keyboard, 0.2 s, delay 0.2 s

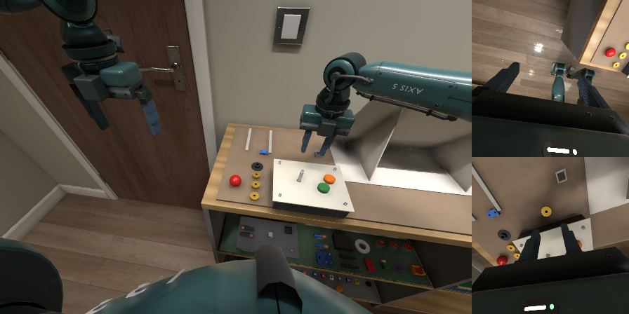R 217 340 384, 0 100 0, 96 0 -26, 40. L -226 220 324, 0 100 0, 99 0 -16, 110. Base. Camera 437, 0 69 72, 100 0 0

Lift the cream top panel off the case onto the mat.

R> d1 s40 e11
